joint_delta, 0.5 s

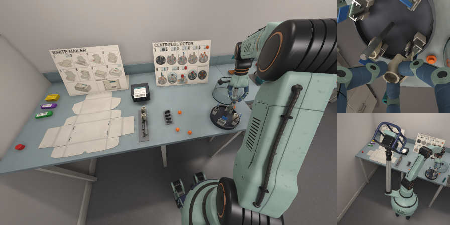R joints 33 24 86 -9 76 23, 356 -300 1009, -34 -6 -94, 57 -81 -16, 17, tips 0 -17 145, 13 7 145, -15 8 145. Torso joints 238. Base. Head -17 53. Camera 45 188 1477, 57 -18 -80, -29 -96 0

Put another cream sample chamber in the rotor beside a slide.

R500507504500488502485t499513494i494496497m514488491
